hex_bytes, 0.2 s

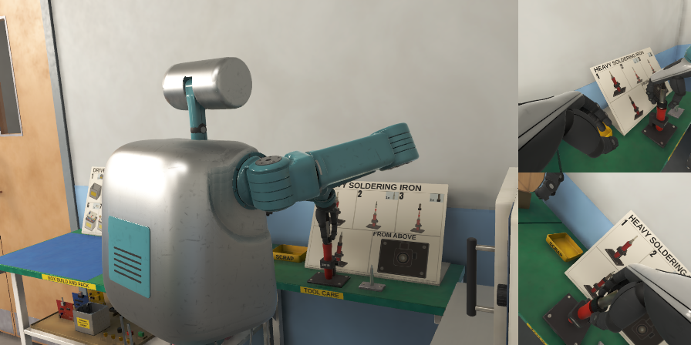R 174 448 1418, 0 100 0, 40 0 92, 29, tips 14 24 124, 22 69 126, 4 67 125. L -9 387 1521, 39 86 -31, -72 8 -69, 21, tips 15 -29 124, 21 -65 126, 4 -65 125. Base. Camera 586, -1 17 99, 100 7 0

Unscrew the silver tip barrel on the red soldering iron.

7FF803803814809CE1A7280180D800800800800800800800800800800800800800C74800800800800800800800800800800800800
